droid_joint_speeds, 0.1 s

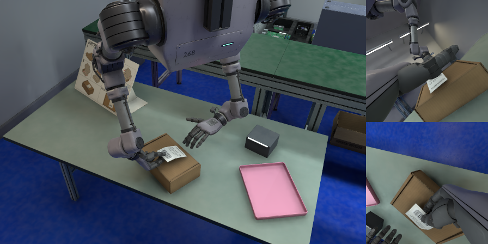R joints -54 -2 94 50 -59 39, -99 -74 119, -20 96 -19, 14 -16 -98, 0, tips 15 41 124, 21 53 125, 5 50 126, -12 43 56, -28 40 51. L joints -50 8 79 98 -70 -150, -111 86 112, 12 -55 -83, -15 81 -56, 45, tips 113 -46 54, 26 -106 124, 5 -106 125, -15 -99 122, -39 -101 104. Torso joints 749. Base. Camera 769 -448 1112, -67 36 -65, 46 89 1

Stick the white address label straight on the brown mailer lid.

[-0.02, -0.09, 0.02, -0.14, 0.13, -0.07, 1.00, 0.000, 0.000, 0.000, 0.000, 0.000, 0.000, 0.000, 0.000, 0.000, 0.000, 0.000, 0.000, 0.000, 0.000, 0.000, -0.06, -0.17, -0.02, -0.29, 0.29, -0.05, 0.53, 0.000, 0.000, 0.000, 0.000, 0.000, 0.000, 0.000, 0.000, 0.000, 0.000, 0.000, 0.000, 0.000, 0.000, 0.000, 0.000, 0.000, 0.000, 0.00]
